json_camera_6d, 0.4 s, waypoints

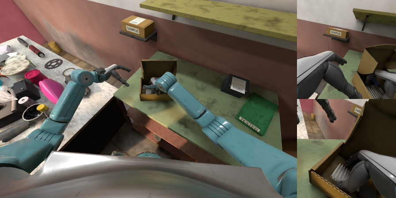R 15 -52 642, -24 56 80, -2 -82 57, 46, tips 14 12 124, 21 73 125, 4 74 125. L -118 -128 567, 78 30 54, 4 85 -53, 96, tips 15 12 123, 21 -101 126, 4 -106 125. Base. Head 4 57. Camera 1339, 0 -54 -84
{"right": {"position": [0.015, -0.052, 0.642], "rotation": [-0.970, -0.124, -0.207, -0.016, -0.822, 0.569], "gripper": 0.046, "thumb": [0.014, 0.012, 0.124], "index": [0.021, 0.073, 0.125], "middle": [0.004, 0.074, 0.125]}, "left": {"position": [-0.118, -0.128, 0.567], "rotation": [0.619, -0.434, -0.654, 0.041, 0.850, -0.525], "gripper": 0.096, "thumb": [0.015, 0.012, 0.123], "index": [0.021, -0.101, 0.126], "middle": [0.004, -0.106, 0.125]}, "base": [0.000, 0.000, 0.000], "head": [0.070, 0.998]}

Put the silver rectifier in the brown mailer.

{"right": {"position": [0.015, -0.050, 0.645], "rotation": [-0.971, -0.124, -0.206, -0.016, -0.822, 0.569], "gripper": 0.033, "thumb": [0.015, 0.032, 0.121], "index": [0.020, 0.061, 0.123], "middle": [0.004, 0.066, 0.123]}, "left": {"position": [-0.118, -0.128, 0.568], "rotation": [0.613, -0.437, -0.658, 0.041, 0.850, -0.526], "gripper": 0.096, "thumb": [0.015, 0.012, 0.123], "index": [0.021, -0.106, 0.124], "middle": [0.004, -0.106, 0.125]}, "base": [0.000, 0.000, 0.000], "head": [0.066, 0.999]}
